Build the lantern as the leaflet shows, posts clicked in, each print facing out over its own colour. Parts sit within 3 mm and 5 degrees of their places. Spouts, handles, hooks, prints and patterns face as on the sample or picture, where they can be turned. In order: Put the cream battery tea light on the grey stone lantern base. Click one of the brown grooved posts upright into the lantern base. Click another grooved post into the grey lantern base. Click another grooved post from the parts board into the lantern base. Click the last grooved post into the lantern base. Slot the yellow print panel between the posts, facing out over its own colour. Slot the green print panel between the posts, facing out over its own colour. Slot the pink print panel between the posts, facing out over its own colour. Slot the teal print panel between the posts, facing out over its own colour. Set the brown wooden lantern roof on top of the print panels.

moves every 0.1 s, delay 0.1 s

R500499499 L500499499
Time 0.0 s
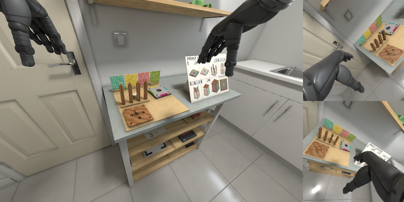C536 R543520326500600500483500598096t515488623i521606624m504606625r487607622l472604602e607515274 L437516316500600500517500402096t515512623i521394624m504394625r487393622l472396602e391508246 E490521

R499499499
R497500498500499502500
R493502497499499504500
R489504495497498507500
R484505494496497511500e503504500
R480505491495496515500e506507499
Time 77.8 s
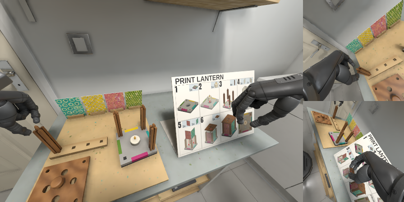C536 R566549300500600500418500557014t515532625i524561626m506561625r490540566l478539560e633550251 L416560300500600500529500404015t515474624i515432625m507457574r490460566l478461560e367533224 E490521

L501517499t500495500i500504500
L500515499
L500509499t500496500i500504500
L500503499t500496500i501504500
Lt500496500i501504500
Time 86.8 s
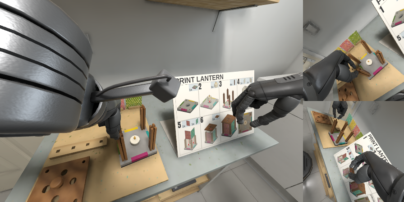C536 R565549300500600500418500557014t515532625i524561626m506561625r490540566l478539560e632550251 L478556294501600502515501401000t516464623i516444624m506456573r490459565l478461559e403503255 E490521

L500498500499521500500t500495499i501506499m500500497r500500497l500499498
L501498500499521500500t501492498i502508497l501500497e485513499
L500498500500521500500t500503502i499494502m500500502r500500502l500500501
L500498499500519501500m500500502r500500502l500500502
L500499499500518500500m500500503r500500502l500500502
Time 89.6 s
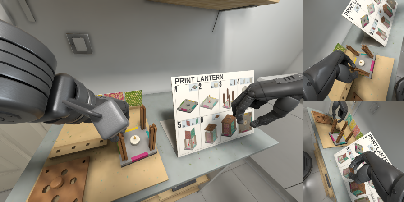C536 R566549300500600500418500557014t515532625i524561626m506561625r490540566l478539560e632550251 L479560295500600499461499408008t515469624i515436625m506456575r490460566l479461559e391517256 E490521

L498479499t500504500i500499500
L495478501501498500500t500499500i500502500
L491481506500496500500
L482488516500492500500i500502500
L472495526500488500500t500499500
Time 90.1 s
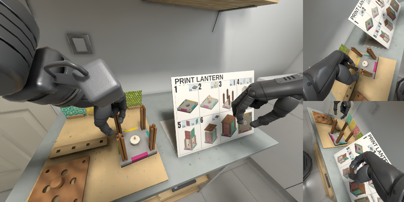C536 R566549300500600500418500557014t515532625i524561626m506561625r490540566l478539560e632550251 L476552297500600499465499406014t515473624i515433625m506456574r490460566l479461559e391515255 E490521

L463501534500483500500e490506494
L457502539501481500500e491507495
L455503541501480500500e493507497
L456504541501480500500e495507500
L457504539500481500500e498505502
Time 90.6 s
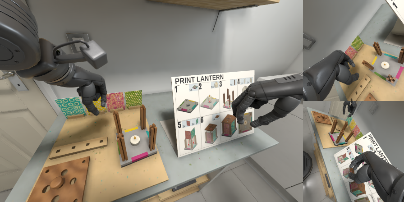C536 R566548300500600500418500557014t515532625i524561626m506561625r490540566l478539560e632550251 L458552314501600499493500400013t515473624i515434625m506456574r490460566l479461559e387517252 E490521

L461503536501482501500
L469503528501486501500
L479502519501490501500
L489500509
hold
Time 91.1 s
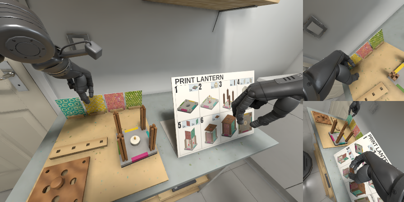C536 R566549300500600500418500557014t515532625i524561626m506561625r490540566l478539560e633550251 L443554329500600500517500401013t515473624i515434625m506456574r490460566l479461559e387520254 E490521

hold
hold
hold
hold
L500500499
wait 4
Lt500504502i500494502m500500504
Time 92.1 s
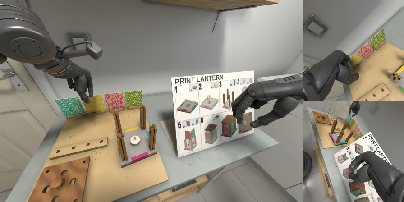C536 R566549300500600500418500557014t515532625i524561626m506561625r490540566l478539560e632550251 L443554329500600500517500401013t515473624i515434625m506456574r490460566l479461559e387520254 E490521

Lt500516503i501483503m499498520
Lt500529501i504471501m498477542
Lt500532497i506469497m497449544
Lt500523496i506479496m501449527
Li505490497m502461507
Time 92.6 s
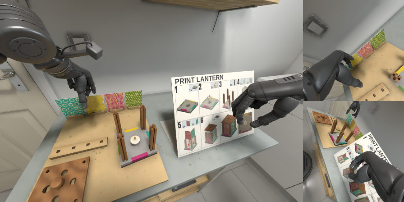C536 R566549300500600500418500557014t515532625i524561626m506561625r490540566l478539560e632550251 L443554329500600500517500401066t515500626i519404627m504434618r490460566l479461559e387520254 E490521

Lm502481500
hold
hold
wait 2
L498499500500500499500t500496501i500503501m500501499
L496500502501499499500t500489501i500511501m500507499
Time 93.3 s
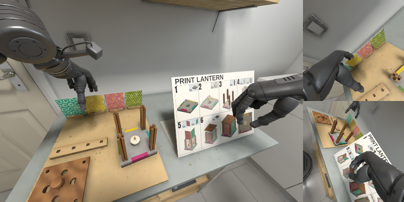C536 R566549300500600500418500557014t515532625i524561626m506561625r490540566l478539560e632550251 L443554329500600500517500401096t515512623i524394624m506394626r490460566l479461559e387520254 E490521

L495500504501499499500t500484501i500516501m500512500
L495500504501499499500t500487500i500513500m500513500
L495500504501499498500t500488500i500512500m500513500
L495500504t500487500i500513500m500512500
L494500505502499499500t500486500i500513500m500512500
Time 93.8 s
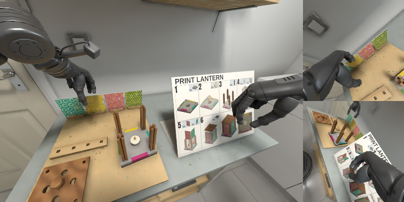C536 R566549300500600500418500557014t515532625i524561626m506561625r490540566l478539560e632550251 L441555332502600501519501402063t515492624i524415625m506411625r490460566l479461559e386521254 E490521

L493499506502499499500t500488500i500512500m500512500
L492500507502498498500t500491500i500512500m500512500
L491501508502498497500t500491500i500512500m500512500
L490501509502498497500t500491500i500505500m500512500
L489501510503499497500t500495500i500505500m500507500
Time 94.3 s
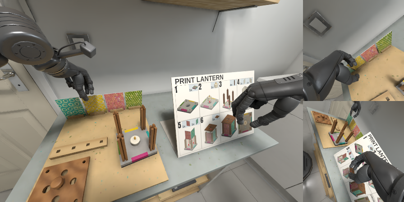C536 R566549300500600500418500557014t515532625i524561626m506561625r490540566l478539560e632550251 L439555335505600504521503402029t515476625i524434625m506429625r490460566l479461559e385523254 E490521

L490500510503499497500t501497499i500504499m500501499r500500499
L490501509502498497500t500499500i500502500m500502500r501500500
L490501509502498498500t500499500m500501500r501500500
L490501510503498498500t500495499i500502500m500503500r500500499l500500499e499502500
L491501510503498497500t500499500i499500500m501500500r499500500l500500501
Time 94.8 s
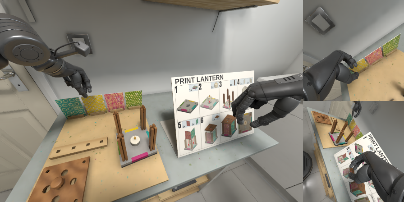C536 R566549300500600500418500557014t515532625i524561626m506561625r490540566l478539560e633550251 L434556341509599507524505403018t515470624i524438625m506436625r491460566l479461559e384526254 E490521

L490501509502498497500t500496499i500502499m500502499l501500500
L490502509502498497500t500500501i500499500m500501500r500500501l500500501
L491502509502498498500t500498500i500501500
L492502508502498498500t500495499i500503500m500502500r500500498l500500498
L492501507502499498500t500501500i500499500m500500501r499500500l501500500
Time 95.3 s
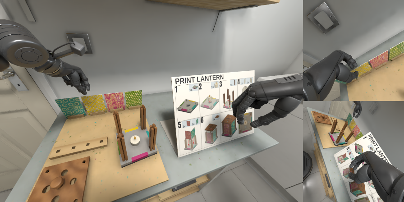C536 R566549300500600500418500557014t515532625i524561626m506561625r490540566l478539560e633550251 L430557346513598511527508404013t515467624i523439625m506438625r490460566l478461560e383528254 E490521

L493501506502499498500r500500501
L495502505r500500501l500500501
L496503503501499499500
L496503503501499499500
L496502503
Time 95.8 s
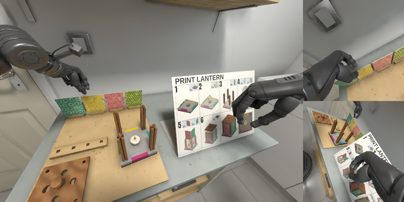C536 R566549300500600500418500557014t515532625i524561626m506561625r490540566l478539560e633550251 L427558349515598514529509405014t515467624i523438625m506438626r490460566l478461560e382529255 E490521

L496502503501500499500
L497503502501500499500
L497503501
L498504500
L499504499
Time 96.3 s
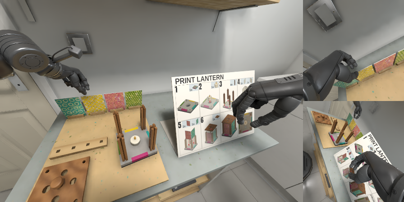C536 R566549300500600500418500557014t515532625i524561626m506561625r490540566l478539560e633550251 L426560351517597515530510405014t515467624i523438625m506438626r490460566l478461560e382531255 E490521

L500505499
L500504499
L499504499
L499503499
L499502499
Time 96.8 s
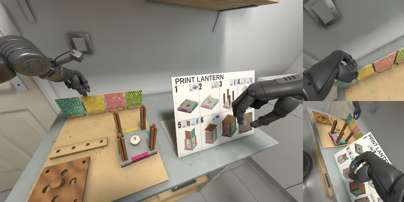C536 R566549300500600500418500557014t515532625i524561626m506561625r490540566l478539560e633550251 L426563351517597515530510405014t515467624i523438625m506438626r490460566l478461560e381532255 E490521

hold
hold
hold
L500506498501499500500
L500512498t500498500i500502500m500504499e497504498
L500517498501500499500t500495500i500504500m500506499e496505498
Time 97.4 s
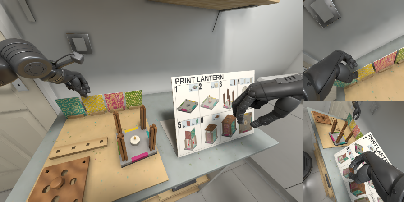C536 R566549300500600500418500557014t515532625i524561626m506561625r490540566l478539560e633550251 L426565351516597516530510405014t515467624i523438625m506438626r490460566l478461560e381533255 E490521

L500514499m500505500
L499510499t500496500i500504500m500504500
Lt500496500i500504500m500505500
Lt500496500i500504500m500505500
Lt500496500i500504500m500504500
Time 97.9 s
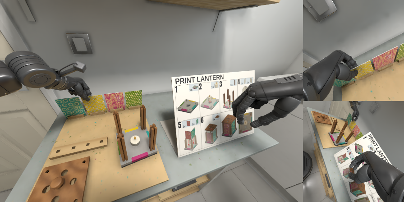C536 R566549300500600500418500557014t515532625i524561626m506561625r490540566l478539560e633550251 L426570351517597516530511405002t515462624i524444625m506446625r490460566l478461560e380535254 E490521

Lt500501500i500504500m500499500
Lt500493498i499502499m500504498r500500499l501500499
Lt501486495i499504498m499507496r500500497l501500497
L500498499t502482493i498506497m499509495
L500493499r500500497l501500497
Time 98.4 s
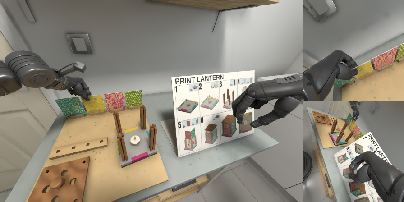C536 R566549300500600500418500557014t515532625i524561626m506561625r490540566l478539560e633550251 L426570351517597516530511405000t515460624i523447625m506447625r490460564l479461558e380535254 E490521

L500487499i498507497m500510495r500500497
L499482499l501500498
L499482499i499507497r500500497l500500498
L499488499
Lm498509496r500499497l500500498
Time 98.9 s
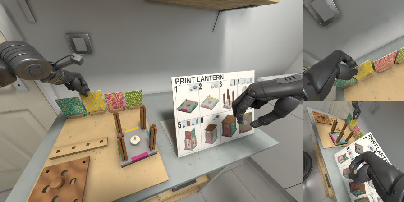C536 R566549300500600500418500557014t515532625i524561626m506561625r490540566l478539560e633550251 L426564351517597517530511405000t516459624i523447625m508448625r490460560l479461554e381533254 E490521

L500498499
hold
Lr500499498l500499499
hold
R498499499t500498500i500502500m500502500 L500499498
R491498499501498500500 L501498496500503500500r499499499l500499499
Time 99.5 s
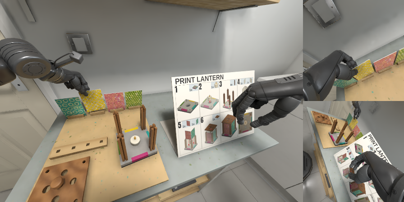C536 R566549300500600500418500557014t515532625i524561626m506562625r490540566l478539560e633550251 L426563351517597516530511405000t516459624i524447625m507448625r490459557l478460552e381532254 E490521

R481496499503495500500 L502496493500506500500
R467494498504490500500 L504494489500511500500
R455492497506487500500 L506493486500516500500
R446491496507485500500e484479530 L508492483500519500500e492502490
R443490497507485501500e480477533 L509491482500520499500
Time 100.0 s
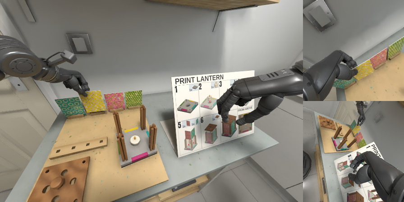C536 R555547300500600505412498548018t515530625i524563626m506563625r490540566l478539560e630546258 L428562348519597514517511402000t516459624i524447625m507448625r490458556l478459551e379534252 E490521

R442491496507484501500e477477534 L509490482500521499500
R442491497507484501500e472477536 L509490482500521499500
R442491497507484501500e469478536 L509490482500521500500
R442490497507484501500e465478535 L510490481499521500500
R443491497508484501500e463480533 L511491481499521500500
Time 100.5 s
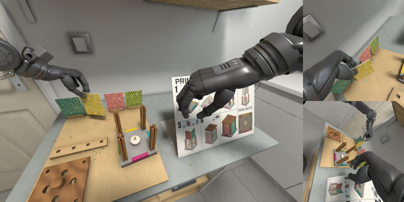C536 R524543299496599517402493520018t515530625i524563626m506563625r490540566l478539560e618535275 L433558338523597506479511403000t516459624i524447625m507448625r490458556l478459551e376536248 E490521

R443491497508484501500e459481532 L511491481499521500500
R443491497507484501500e457483530 L512490481500520500500
R443491496507483501500e454485528 L513492480500520500500
R443492497507483501500e452486525 L514492480500521500500
R444492498508484501500 L514491480500521500500
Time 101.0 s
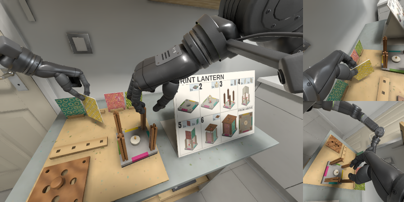C536 R498539298490596526401492494018t515530625i524563626m506563625r490540566l478539560e598525290 L438554330523597498451510414000t516459624i524447625m507448625r490458556l478459551e376537248 E490521

R444492498507484501500 L514491480500521500500
R444492498507484501500 L514492480500520500500
R446493498507485501500e450495513 L515492480500520501500
R449495499507486501500e453496509 L515492480500521501500
R460501501506489501500e463499506 L514492481500520501500
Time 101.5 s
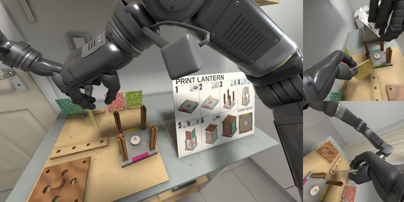C536 R470535298482593533406493467018t515530625i524563626m506563625r490540566l478539560e572521299 L445551320521597490424510436000t516459624i524447625m507448625r490458556l478459551e378538251 E490521

R472506503504492501500 L513492482500518500500
R485511504 L511493486500514500500
R493512504 L509496490500510500500
R498509503
L502498497
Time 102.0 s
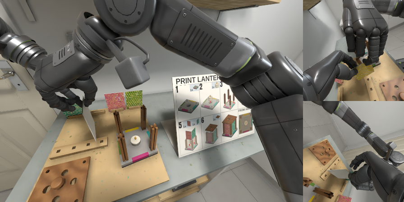C536 R457539300477591536411495456018t515530625i524563626m506563625r490540566l478539560e561522301 L450548312517597485409510460000t516459624i524447625m507448625r490458556l478459551e380538255 E490521

hold
hold
hold
Lt500483494i499506498r500499500l500499500
L502499500
R503499499 L503499500
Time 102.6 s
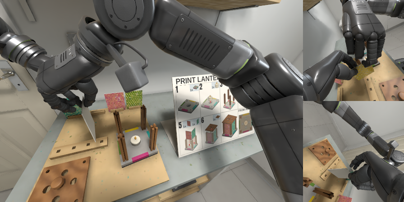C536 R456540300477590536410495456018t515530625i524563626m506563625r490540566l478539560e561523302 L450548312517597485409510460000t516459624i524447625m507448625r490458556l478459551e380538255 E490521

hold
hold
R502498499
hold
hold
R501503501500498501500
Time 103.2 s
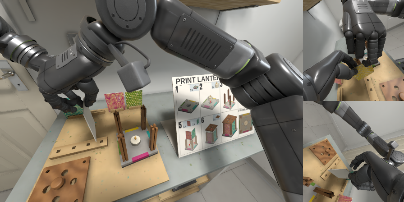C536 R457540300477590536411495456018t515530625i524563626m506563625r490540566l478539560e561523302 L450548312517597485409509460000t515459624i524446625m507448626r490457556l478458551e381538255 E490521

R500507503501496501500
R499512505501496501500
R497515505t500504500i500497500m500498500
R497515505500499500500t500506500i500494500m500495500
R498512504t500506500i500494500
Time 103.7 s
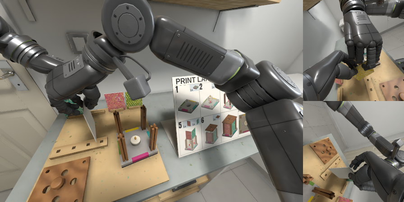C536 R456545302474590535413494452015t515532625i524562626m506562625r490540566l478539560e561526303 L450548312517597485409509460000t515459624i524446625m507448626r490457556l478458551e381538255 E490521

R499506502t500506500i500494500m500495500
Rt500505500i500494500m500495500
R501500499t500505500i500494500m500495500
Rt500505499i500495499m500495500
Rt500503499i499497499m500499500
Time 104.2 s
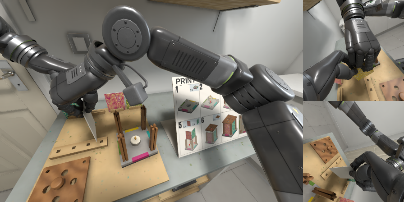C536 R455547303474590535413494452000t515539625i524554626m506554625r490540566l478539560e561529304 L450548312517597485409509460000t515459624i524446625m507448626r490457556l478458551e381538255 E490521

Rt501510497i498495498m500498498r500500499l501500499
Rt502516494i498492497m500495497r500500497l501500497
Rt502519492i498490496m499493496
Rr500500497l501500497
Rt502518493i497490496m499493496r500500497l501500497
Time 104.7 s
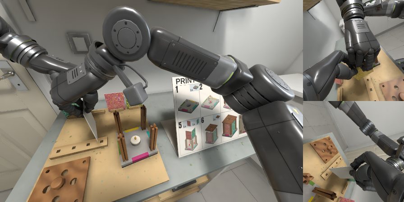C536 R455548303475590535413494452000t515541624i525553626m506554625r490540563l479539557e561529304 L450548312517597485409509460000t515459624i524446625m507448626r490457556l478458551e381538255 E490521

hold
Rm500493497r500500497l500500498 Lt500492497i499504499m499505498
L501498499t500501500i500501500m500501500
Rr500501497l500501498 Li500499500m500499500
Lt500501500i500498500m500498500
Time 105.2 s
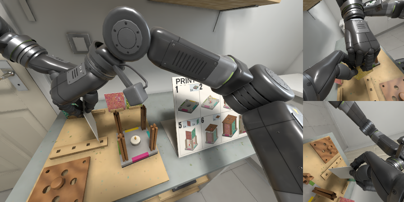C536 R455548303475590535413494452000t515541624i525552626m506554625r490540559l479539554e561529304 L450548312517597485409510460000t516461625i524446626m507448626r490457556l478458551e381538255 E490521

L501495500t500501500i500497500m500497500
Rr500501499l500501499 L500488501t500502500i500497500m500497500e504491502
L499482502t500507500i500492500m500491500r500501502l501502502
L498477502i500495500r500502506l500501503
Rr499501499l500501499 L495479501r500500505l501502505
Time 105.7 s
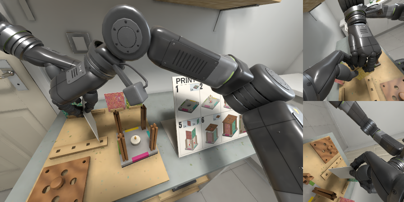C536 R455547303475590535413494452000t515541624i525552626m506554625r490541557l478541552e561529304 L450543313517597485409510460011t516466625i524439626m507440626r490458557l478459552e382535255 E490521

L491484498r500500503l500501503
L484492495r500500502
L477499492r500500502l500500502
R501498500500501500500 L472508490r500500502
R502496501500504500500e503493497 L472517491r500500502
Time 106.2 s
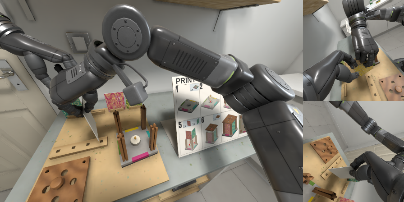C536 R455547303474590535413494452000t515541624i525552626m506554625r490542556l478542551e560528304 L442538311517597485409510460016t516469625i524438626m507437626r490459563l478460557e381534254 E490521

R504492503500509501500 L477521493l501500502
R507489504499515501500 L486519495r500500501
R508487506499518501500 L493513497r500501501
R508486506499520501500 L498506499l500501501
R508485507500521501500 Lr500501501
